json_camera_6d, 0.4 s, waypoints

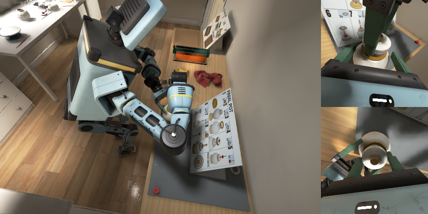R 80 -13 889, -4 59 81, 36 76 -54, 68. L 66 -3 923, 60 79 -12, -75 51 -43, 102. Base. Camera 853, 5 -59 -81
{"right": {"position": [0.080, -0.013, 0.889], "rotation": [0.933, -0.265, 0.244, 0.358, 0.764, -0.537], "gripper": 0.068}, "left": {"position": [0.066, -0.003, 0.923], "rotation": [0.278, -0.341, -0.898, -0.750, 0.506, -0.425], "gripper": 0.102}, "base": [0.000, 0.000, 0.000]}

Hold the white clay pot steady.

{"right": {"position": [0.079, -0.006, 0.899], "rotation": [0.938, -0.254, 0.234, 0.343, 0.770, -0.538], "gripper": 0.058}, "left": {"position": [0.065, 0.006, 0.936], "rotation": [0.283, -0.332, -0.900, -0.749, 0.510, -0.423], "gripper": 0.102}, "base": [0.000, 0.000, 0.000]}
